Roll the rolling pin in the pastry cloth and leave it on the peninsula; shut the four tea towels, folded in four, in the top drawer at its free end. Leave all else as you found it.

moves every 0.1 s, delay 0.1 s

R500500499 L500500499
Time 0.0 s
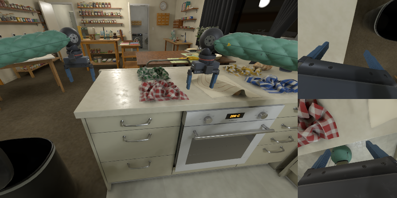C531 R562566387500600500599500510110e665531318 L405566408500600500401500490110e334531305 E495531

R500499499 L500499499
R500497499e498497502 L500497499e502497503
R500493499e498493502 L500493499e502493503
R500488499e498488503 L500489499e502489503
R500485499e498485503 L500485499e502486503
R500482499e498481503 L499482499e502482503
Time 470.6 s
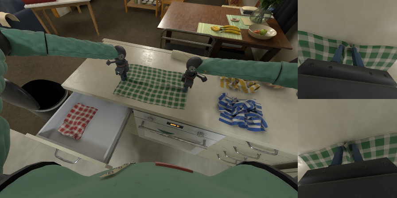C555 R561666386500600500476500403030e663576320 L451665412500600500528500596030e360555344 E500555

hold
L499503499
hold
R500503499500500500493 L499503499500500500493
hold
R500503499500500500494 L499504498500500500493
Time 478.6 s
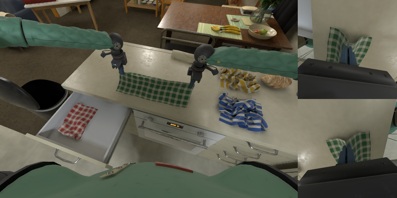C555 R563640374501600500476500403003e671565312 L453640399500600499524500597003e352542337 E500555

R503480484 L503480484
R503484482 L503483483e499490498
R503485482 L503485482e498490497
R503485482 L503485481e498492497
R504485481 L503485481e496494496
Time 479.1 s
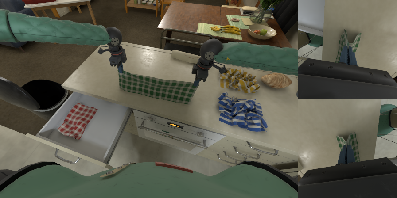C555 R565629366501600500476500403003e675561307 L455630391500600499524501597003e349537334 E500555

R503484481 L503485481e498492497
R503485481 L503486481
R503486482 L503485481
R503485482 L503485482
R503486483 L503487483
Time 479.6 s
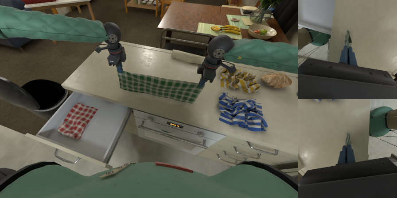C555 R567621357501600500476500403003e679558301 L457621382500600499524500597003e347532332 E500555

R502491489 L502492489
R500497495 L500497495
L499500499
hold
hold
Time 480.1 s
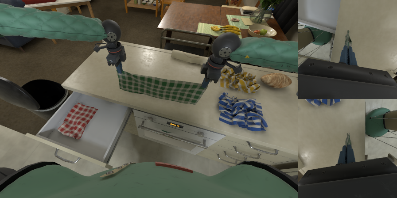C555 R568617352501600500476500403003e680557298 L458617378500600499524501597003e346531331 E500555

hold
hold
hold
hold
hold
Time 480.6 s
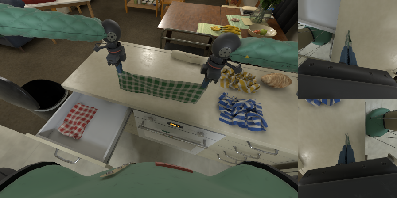C555 R568617352501600499476500403003e680557298 L458617378500600499524501597003e346531331 E500555

hold
hold
R500503494 L500503494
R501506490 L500506490501500500500
R501508488e502499496 L500508488
